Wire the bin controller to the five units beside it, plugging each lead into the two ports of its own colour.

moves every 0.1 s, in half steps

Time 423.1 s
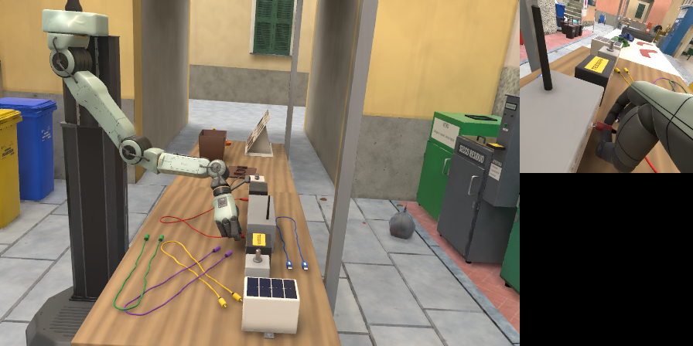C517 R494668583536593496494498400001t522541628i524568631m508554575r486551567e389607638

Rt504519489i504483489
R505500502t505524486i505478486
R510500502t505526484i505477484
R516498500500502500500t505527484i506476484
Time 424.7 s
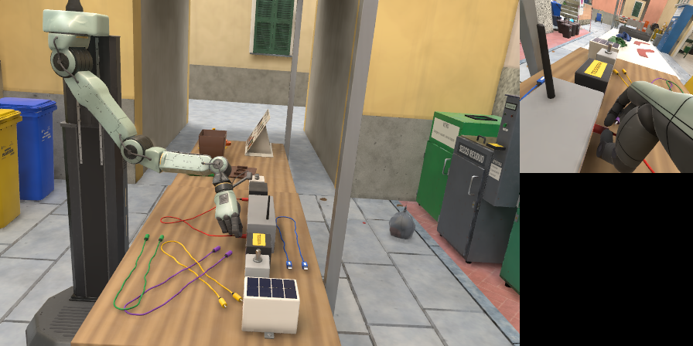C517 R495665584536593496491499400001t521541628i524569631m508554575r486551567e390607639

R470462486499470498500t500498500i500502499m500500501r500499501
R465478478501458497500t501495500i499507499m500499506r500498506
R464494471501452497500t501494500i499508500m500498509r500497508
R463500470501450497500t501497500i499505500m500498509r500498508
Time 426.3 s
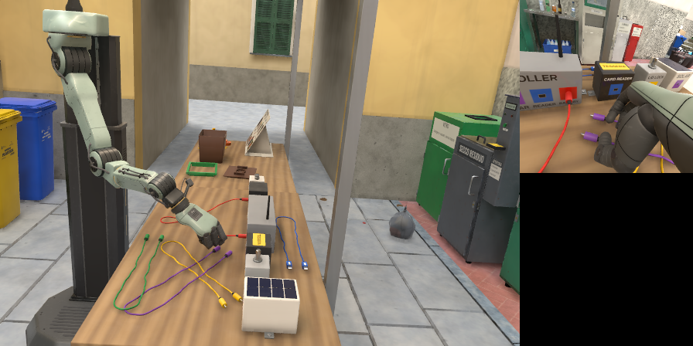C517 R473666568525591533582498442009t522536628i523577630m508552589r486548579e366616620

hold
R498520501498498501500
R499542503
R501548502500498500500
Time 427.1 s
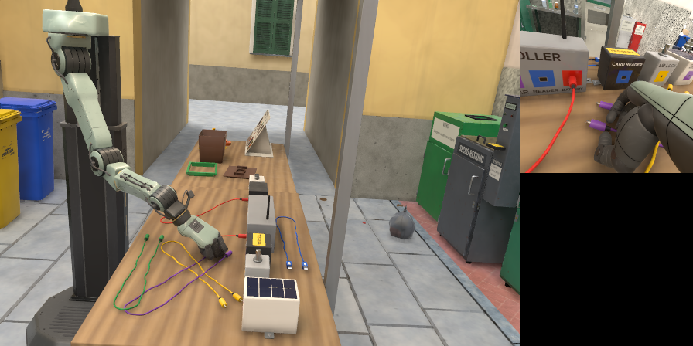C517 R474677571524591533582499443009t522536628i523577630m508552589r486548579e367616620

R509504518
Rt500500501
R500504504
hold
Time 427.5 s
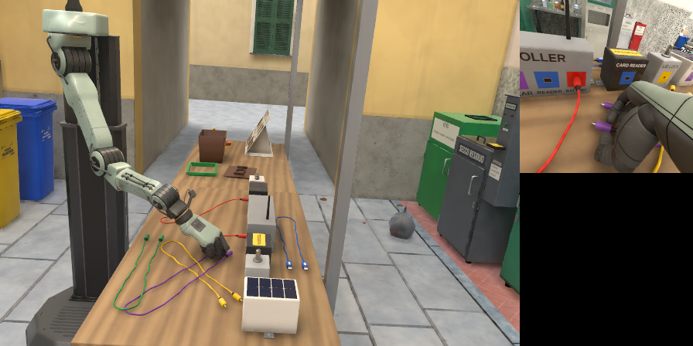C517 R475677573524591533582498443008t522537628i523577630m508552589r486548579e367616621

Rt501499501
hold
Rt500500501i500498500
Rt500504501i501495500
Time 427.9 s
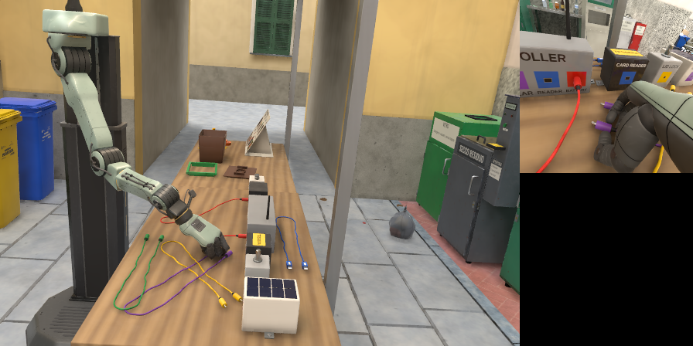C517 R475677573524591533582498443008t523537628i523576630m508552589r486548579e367616621

hold
Ri501495500
Ri500495500
R500506500t499496500i499500500
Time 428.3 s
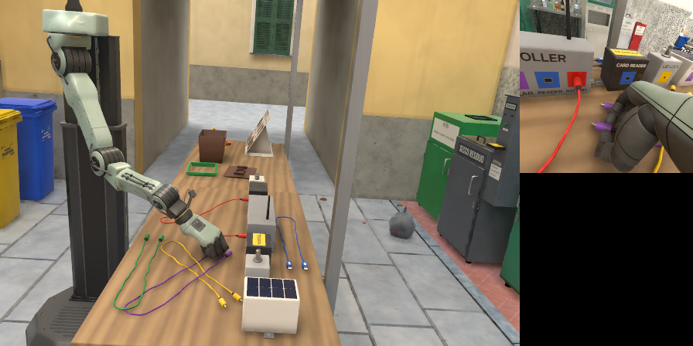C517 R475677573524591533582498443002t523540629i524570631m508552589r486548579e367616621

Rt499499499i500499499m500500499r500500499
Rt500501498i501498498m500500496r500500496
Rt500501500
Rt499503500i500497499m500500496r500500496
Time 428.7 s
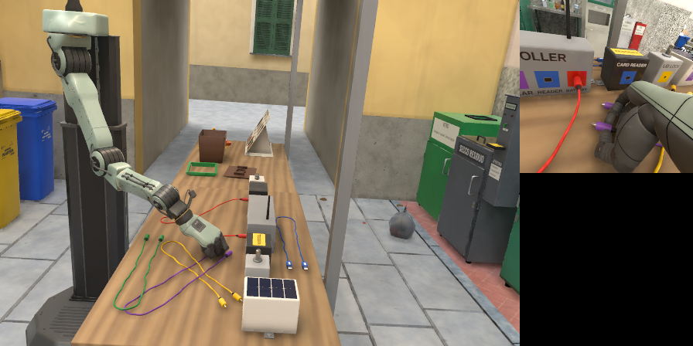C517 R475677573524591533582498443002t523540627i525570630m508552585r486548576e367616621

Rm500500496r500500497
Rt499502500m500500496r500500497
Ri501497499m500500496r500501497
R500500500t500505499i501495498
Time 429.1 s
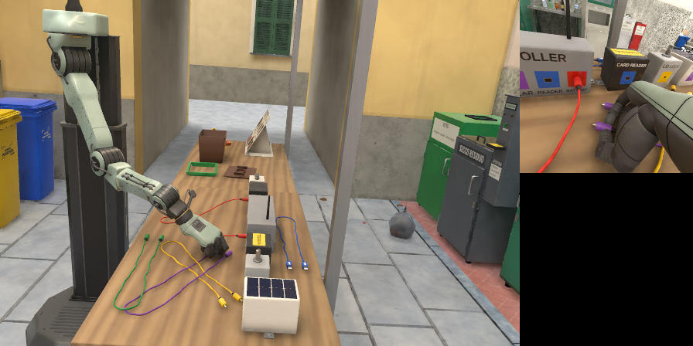C517 R475677573524591533582498443002t523540628i525569630m508552580r486549572e367616621

R498482501t501512496i502489495m500501499r500502499
R500460504500502500500t502519491i503483490m500501499r500501499
R503446519500516500500t502514493i503487493m500501497r500501497
R504446537500532500500t501510496i501490496
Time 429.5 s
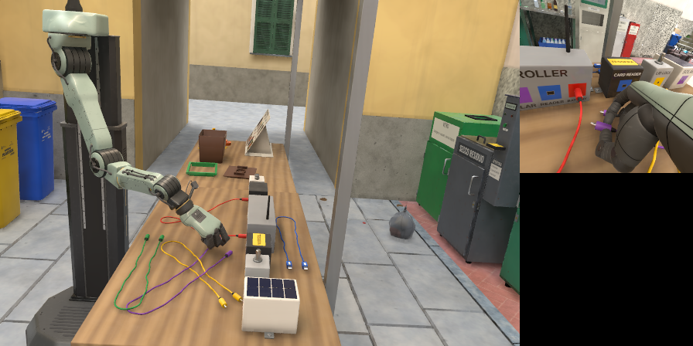C517 R475670574526591531579499439000t523541628i527568630m508553579r486550570e365618624

R507464551500538500500t501512494i500489494m500501497r500501497
R511484555500540500500t502515493i500486493
R512494557500542500500t502517491i503484491
R511494555500542500500t503519490i504483490
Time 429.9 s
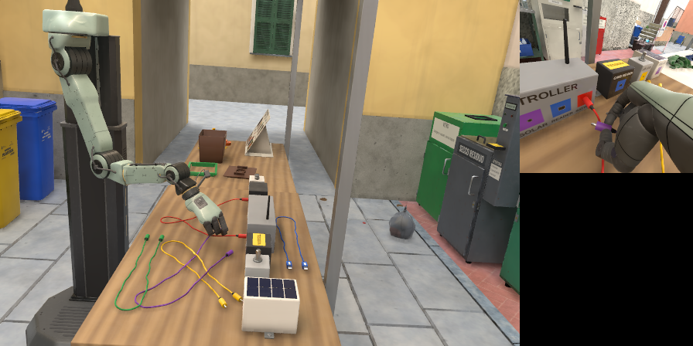C517 R478665587535591520553499415001t522541628i525568630m508554576r486551567e361623636

R510494556500542500500t503521488i504481488
R510494556500544500500t503522487i504480487
R511496560500544500500
R513496563501544502500
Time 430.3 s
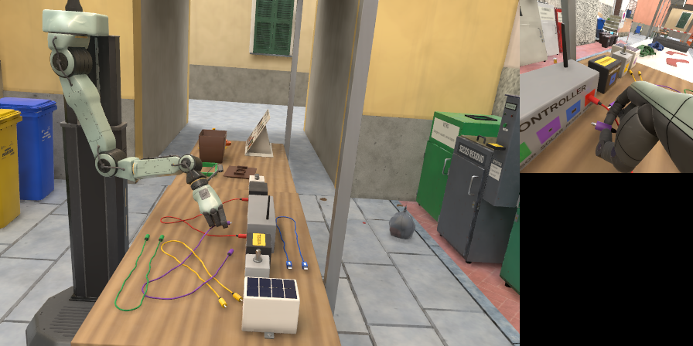C517 R480663600541591508522498403000t523542628i525568630m508554576r486551567e363624644

R515498567501544502500
R519502569498544501500
R522514554498532501500
R524530528501516502500
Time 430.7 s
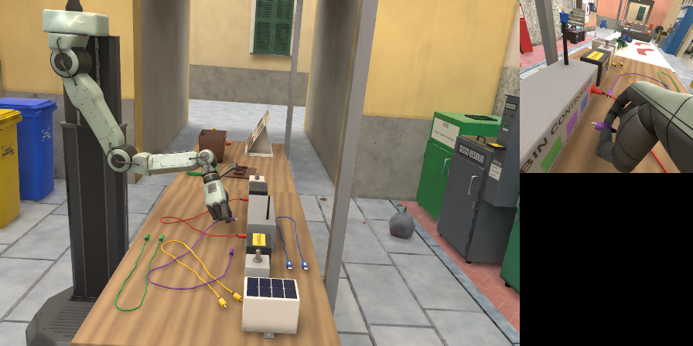C517 R484665612541591495495497400000t523542628i525568630m508554576r486551567e372620651

R517530507501506502500
Rt503520489i503482489
Rt503519490r500501500
R500498500t502515492i502486492m500500499r500501499
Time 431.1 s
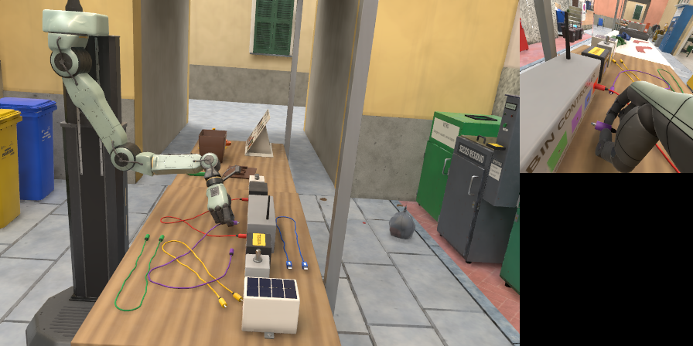C517 R486668612541591495493497400000t523542628i525568630m508554576r486552567e375619652

Rt501510495i501490495m500500498
Ri502491495m500500499
Rt502510495
R503498501501500502500
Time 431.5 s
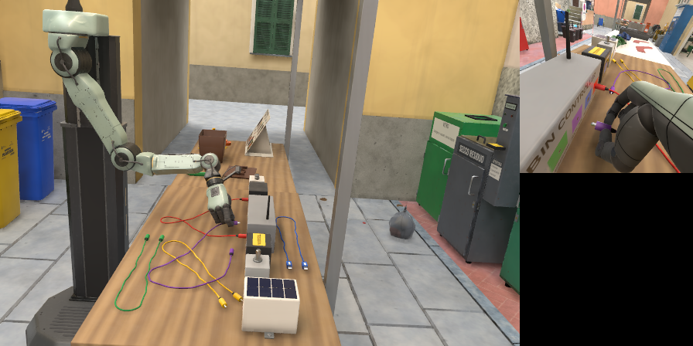C517 R486668612540591495493498400001t523541629i525568630m508554574r486552566e375619652

R516498500501500506500
R529498498501500511500
R530498497501500511500t501511494i501489494m500500501r500500501
R523498497501500506500t502514493i502487493
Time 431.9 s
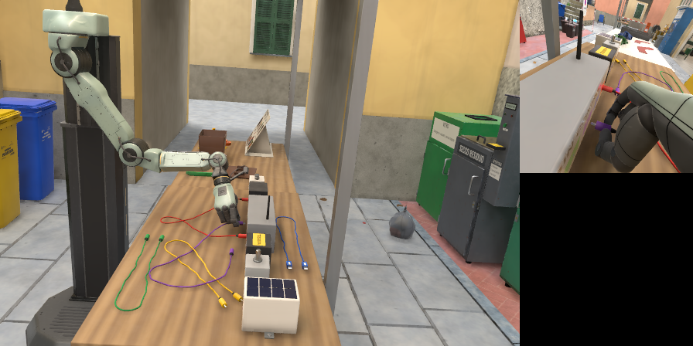C517 R492668611534594496493498400001t523541628i525568630m508554575r486552567e383614651

R513498500t501510495i501491495
R507498501
R510498502
R509500500t502510495
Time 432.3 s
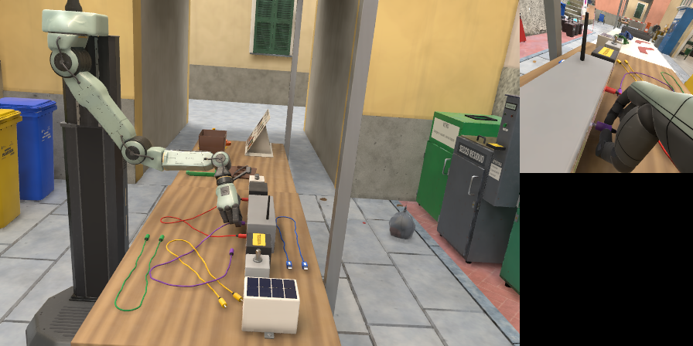C517 R493667611534594496493498400001t522541628i525568630m508555575r486552567e386611651

R507500501t503511495i502490495
R504500500t503513493i502487493
Rt503516492i503485492
Rt504518490i504484490
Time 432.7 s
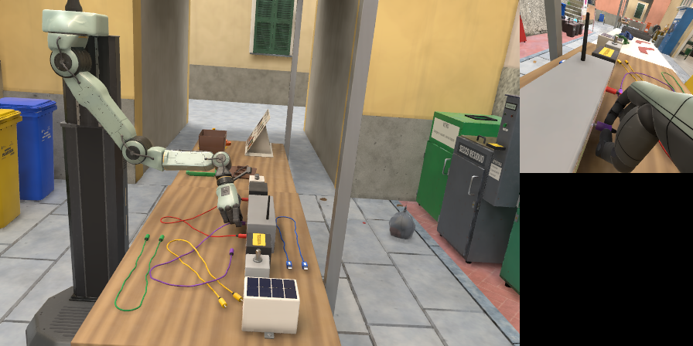C517 R494667611534594496493498400001t522541628i524568630m508555575r486552567e387611651

R504500500t505523487i505479487
R509500500t505525485i505477485
R513500500500502500500t505527484i506476484
R518500500500504500500
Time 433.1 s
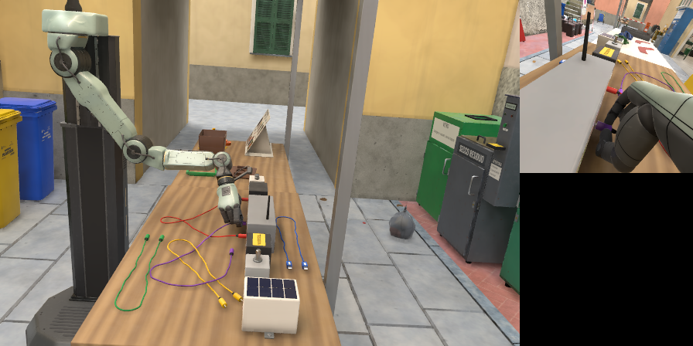C517 R494668612534594496493498400000t522542628i524568630m508555575r486552567e388610651

R522498499500504500500
R522498499500504500500
R521500500t505526484i506475483
R522500499500502500500
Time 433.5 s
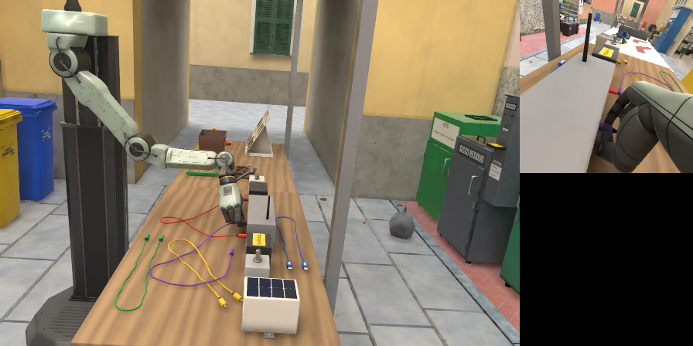C517 R496667612534594495490498401000t521542628i524568630m508555575r486552567e390608651

hold
hold
hold
R506500499t504519490i504482489
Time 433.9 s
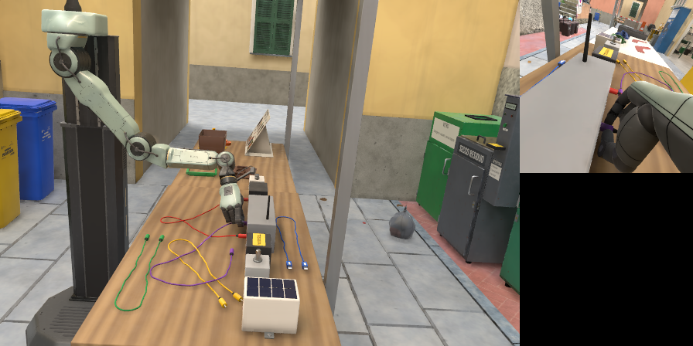C517 R496667612533594494489498401000t520542628i524568630m508555575r486552567e391607651

R497496499502500499500t501506498i501494498
R493488499t500499500i500499500
R488476499i500501500
R472468494501492502500t500499499
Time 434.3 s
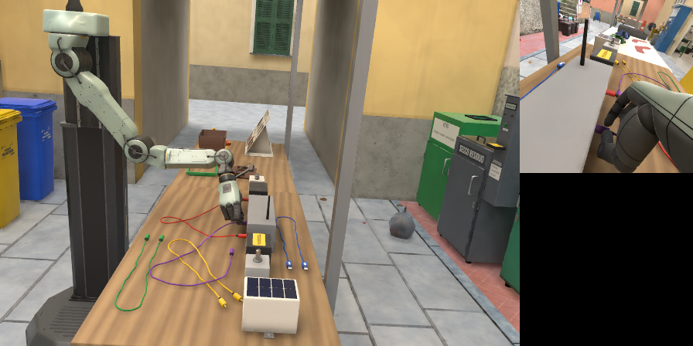C517 R494664612534594496491499400001t520541628i524569631m508555575r486552567e388610651

R458466489500484500500t500499499i500502499m500500501r500500501
R449472482499478498500t501495500i499506499m500499506r500498505
R439486476500472500500t502494501i499507500m500497509r500496508
R430498471500466500500t501496501m500498509r500497508
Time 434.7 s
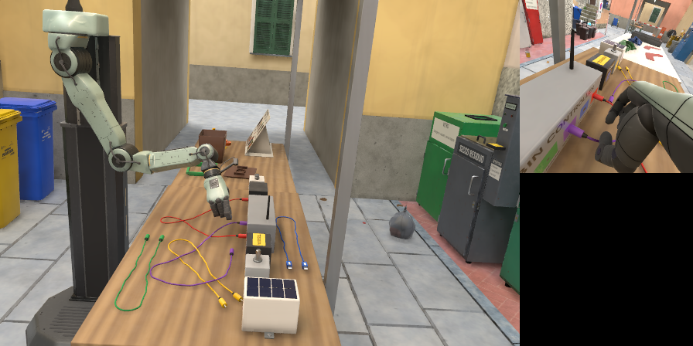C517 R482659607534594502510499400008t521536628i524575631m508552583r486549574e374619649

R425500470501460497500t501499500m500500507r500499506
R422500469501454497500i500501500m500501505r500500504
R424502468501452497500t501500500r500500503
R430502471501454497500
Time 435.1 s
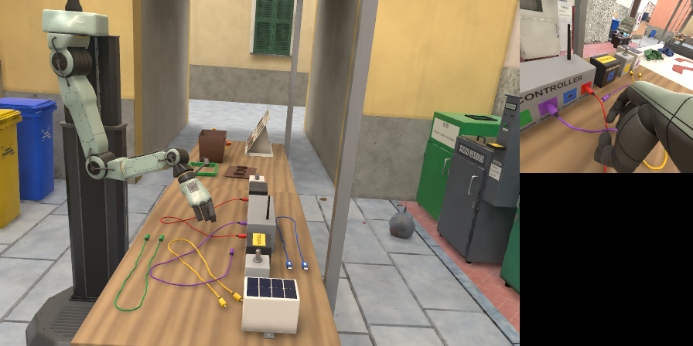C517 R465659601533593515543499410010t522536628i523577631m508553589r486549579e353628646

R434500474501454497500
R436500473502454499500
R436502473502454499500
R438502474502454499500
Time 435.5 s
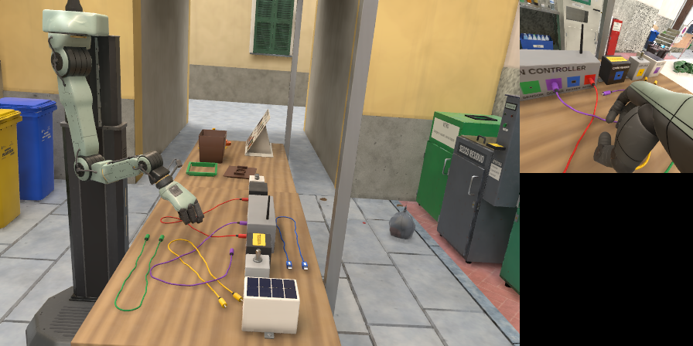C517 R450659596527593526572499430010t522536629i523577631m508553589r486549579e341630645

R436500473504454498500
R433502472504452498500
R428502471502448499500
R416500466503444501500
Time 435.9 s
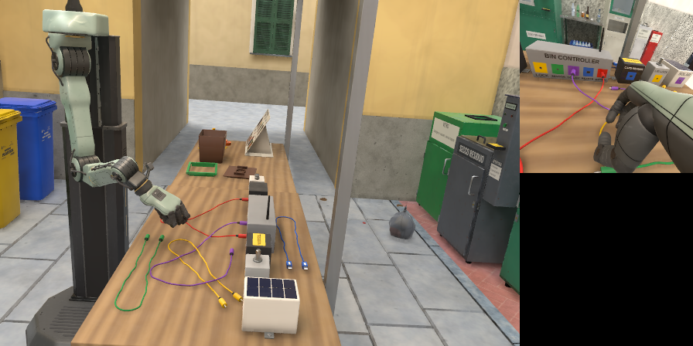C517 R434659590517592536593498462010t522536629i523577631m508553589r486549579e339630640

R404500461503442501500
R404504461503448501500
R412512467504458503500
R444526480504474503500
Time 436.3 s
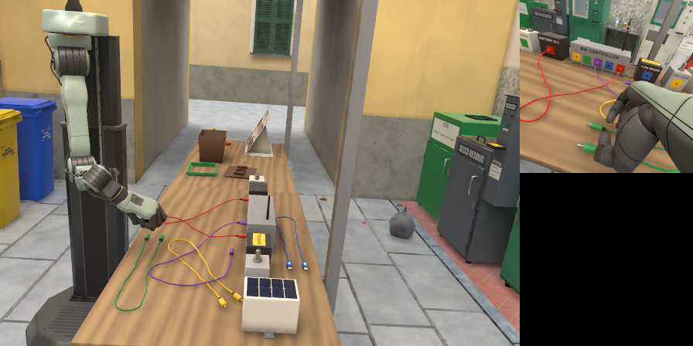C517 R414661582504591541600497496010t522536629i523577631m508553589r486549579e339628629

R477538492502488504500m499500501
R497528499
R501510502
hold
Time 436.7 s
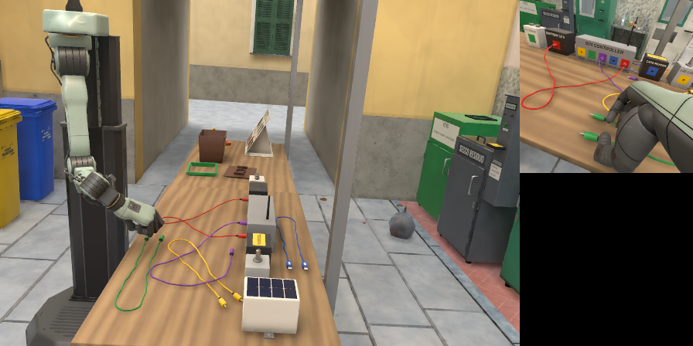C517 R412666582502591541600498499010t522536629i524577631m507553590r486549579e339627628

hold
R500522496
R501544493
R500550496
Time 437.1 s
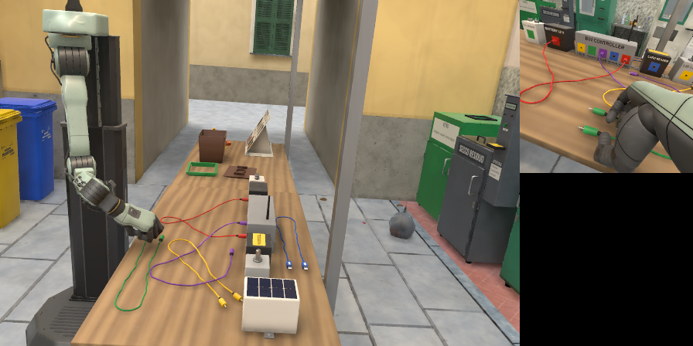C517 R413672581502591542600499499010t522536629i524577631m507553590r486549579e340627628

R498544501497502499500
R499528514
R498510526
R498502526
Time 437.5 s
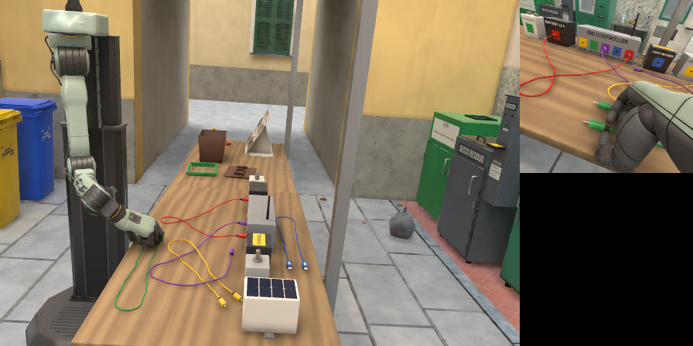C517 R412677584502591541600498498010t522536629i524577631m507553590r486549579e338628631

R498504522
R499504512
hold
hold
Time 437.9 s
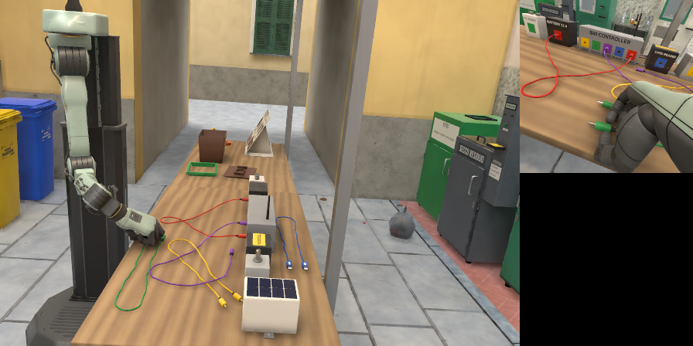C517 R412677586502591540600498498009t522536628i524577631m507553590r486549579e337629633

Rt500501501i500498500
Rt500504501i501495500
hold
Ri500495500
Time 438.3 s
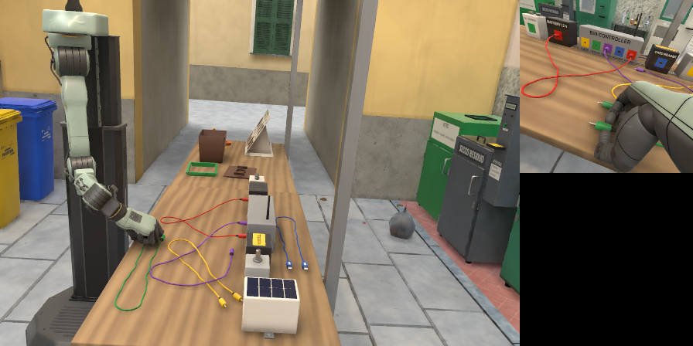C517 R412677586502591540600498498004t523539628i524572631m507553590r486549579e337629633

Ri500495500
Rt499501500i500495500
Rt499498500i500499499
Rt500500499i501498498m501500497r500500498
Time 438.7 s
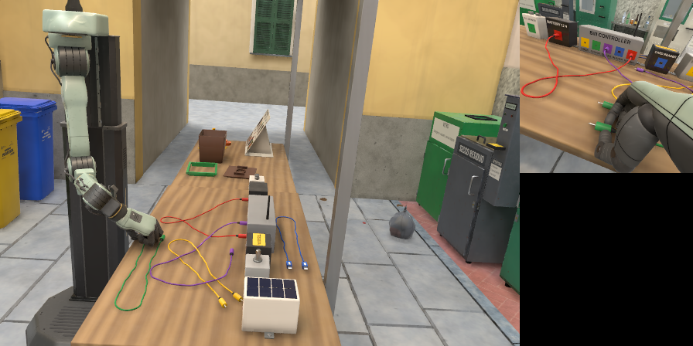C517 R412677586502591540600498498003t523539628i524570631m507553590r486549579e337629633

Rt500501499m501500496r500500496
Rt500503499i501496498
Ri500496499m500500496r500500497
Rm500500496r500500497
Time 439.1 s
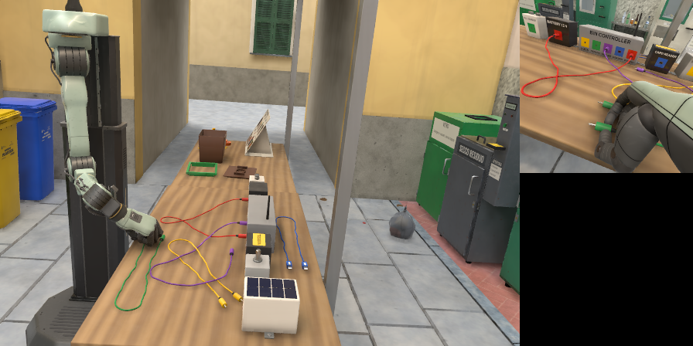C517 R412677586502591540600498498002t523539628i525569630m508553584r486549575e337629633

Rm500500496r500500497
R500500500t500505499i501495498m500500496r500501497
R500482500t500512495i502489494
R504462503500502500500t502519491i504483490r500501498
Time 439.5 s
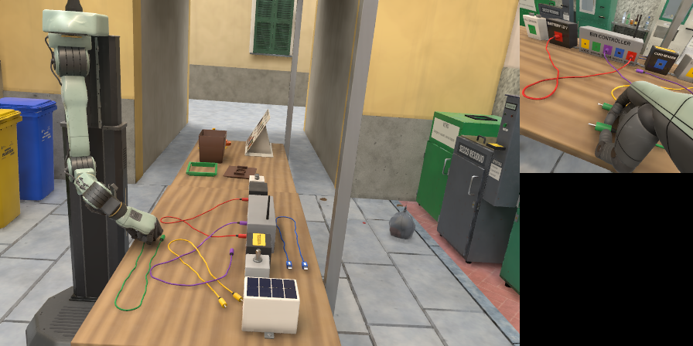C517 R412674586502591540600498498001t523540628i525568630m508553580r486550572e337629633

R519448510500514500500t502515493i503487492m500501497r500501497
R538446525500526500500t501510496i502491495m500500497r500501497
R562464539500540500500i502490495m500501497r500501497
R580484548500550500500t502513494i501488494r500501498
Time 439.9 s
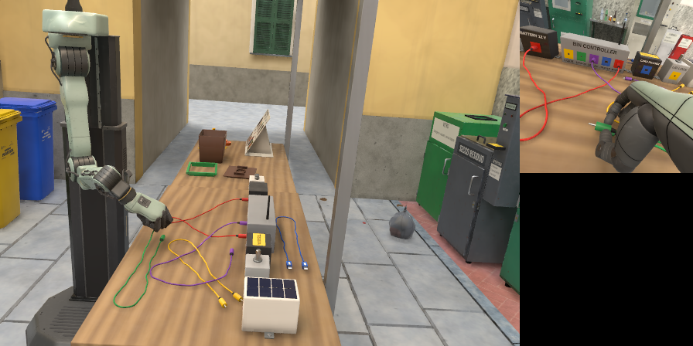C517 R423665593511592539597499474001t523541628i525568630m508554576r486551568e335630640

R580494548500552500500t502515492i502486492
R571496544501552497500t503517491i503484491
R564498539501548497500t503519489i504482489
R557498535499544498500t503521488i504481488
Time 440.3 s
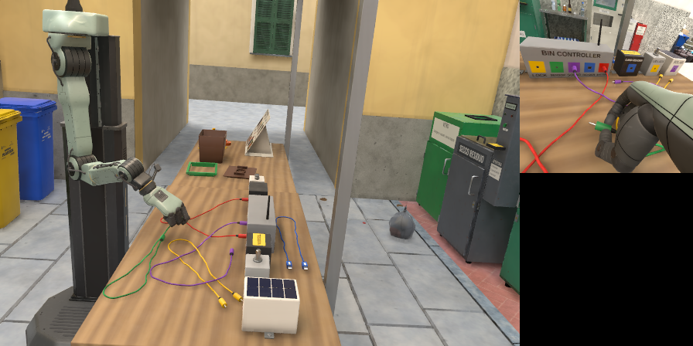C517 R438665601523591533583500444001t523541628i525567630m508554576r486551567e332632649

R554496533499544498500
R552498533499542498500
R552498533499542498500
R551498532500542500500
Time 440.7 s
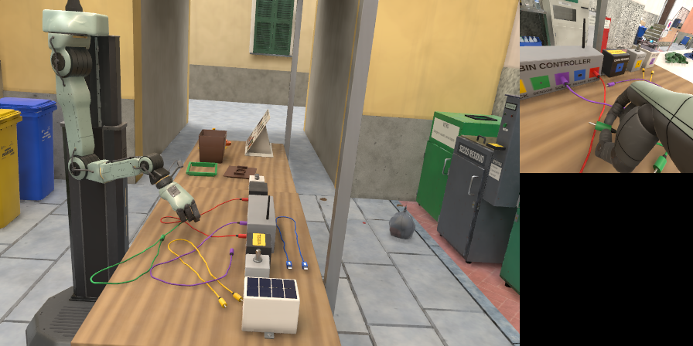C517 R451664609534592522557499418001t523541628i525567630m508554576r486551567e333632651

R554496533500542500500
R556496533499542498500
R558496537500542500500
R567496541500544500500
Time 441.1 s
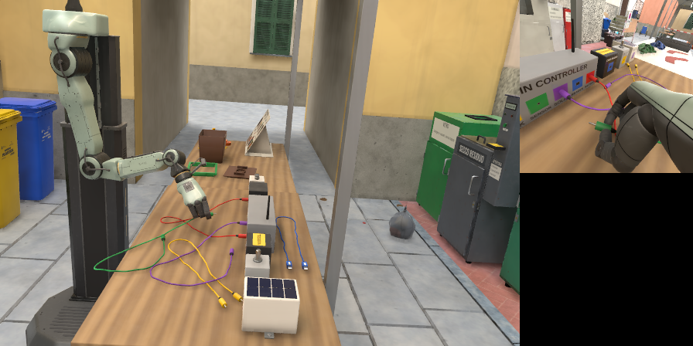C517 R464663616539591510527499404001t523541628i525567630m508554576r486551567e344630652

R575494544500546500500
R575498544500544500500
R575504542500538500500
R559516530500526500500
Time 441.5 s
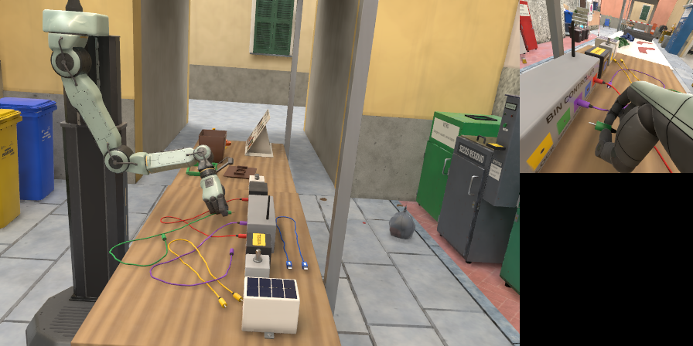C517 R481663625541591497496498400001t523541628i525567630m508554576r486551567e367623656

R539528513500512500500
R517526502
R506510499
Rt503520489i503483490
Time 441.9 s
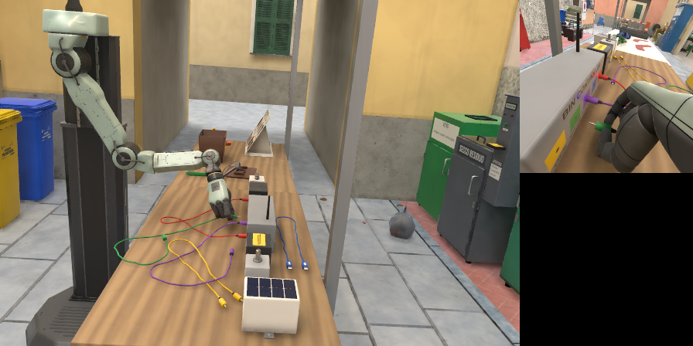C517 R485668626540591495493498400001t523541628i525567630m508554576r486551567e374619657

Rt502515492i502487493m500500498r500501499
Rt502511494i501491495m500501498r500501498
R508500498499502503500t502509495i502492496r500501499
R523500497500502509500m500500501
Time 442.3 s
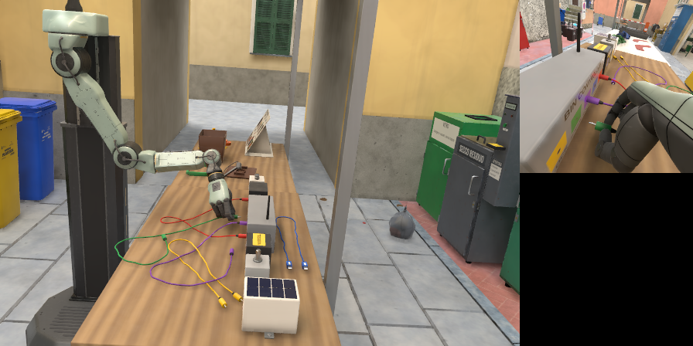C517 R486668626540592495493498400001t523541628i525568630m508555574r486552566e375619657

R530498497500500509500t502511495i502491495r500500501
R525498500501500506500
R516498500t501510496i501492496
R511498499
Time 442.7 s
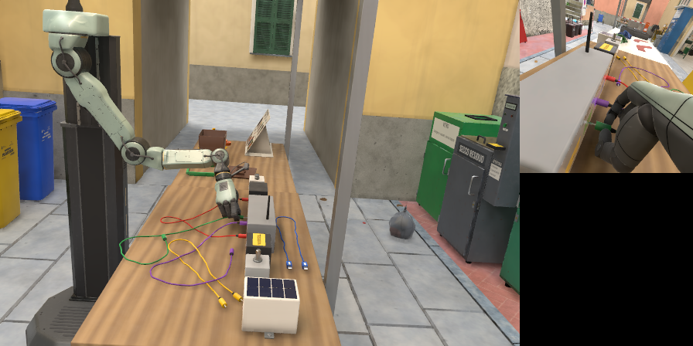C517 R491668625535594496493498400001t523541628i525568630m508554575r486552567e383614657

R509498500
R507500501
R504502500
R504500500t502511495i501490495r500499501
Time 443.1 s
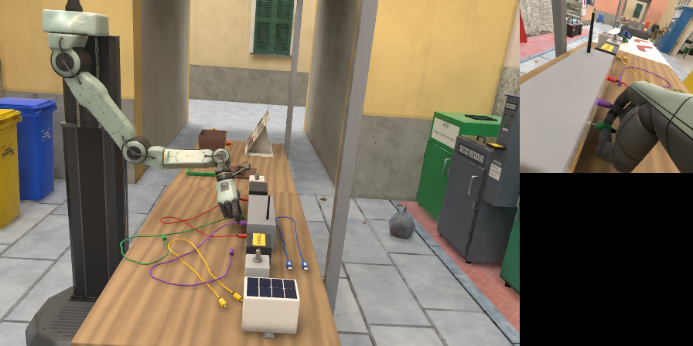C517 R492668625535594496492498400001t523541628i525568631m508554575r486552567e384613657

Rt503513493i502488493
Rt503515492i503486492
Rt503518490i503484490
R505500502t504523487i504479487
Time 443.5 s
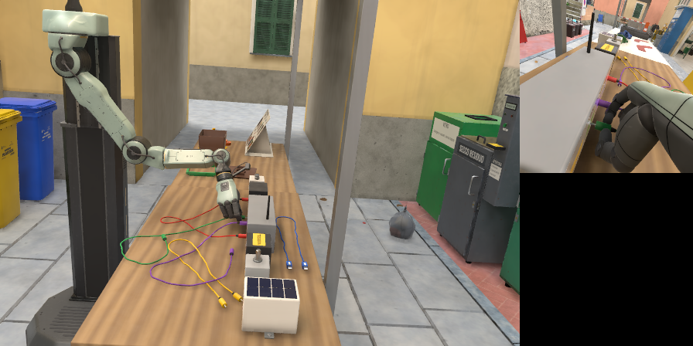C517 R492668625535594496492498400001t523541628i527568630m508554575r486551567e385613657

R510498502500502500500t504525485i502477485
R514498501t504526484i503476484
R518498500500502500500i505477485
R518498500500502500500
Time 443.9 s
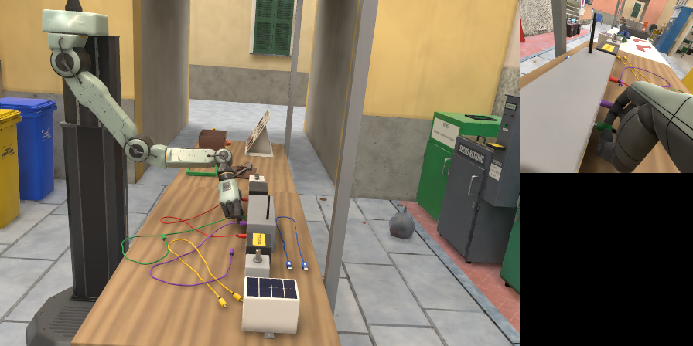C517 R494668625535594495491498400000t522542628i525568630m508554575r486551567e387611657

R519498501500502500500
R523500501500502500500
R526500502500504500500
R521500500t505525485i506475483
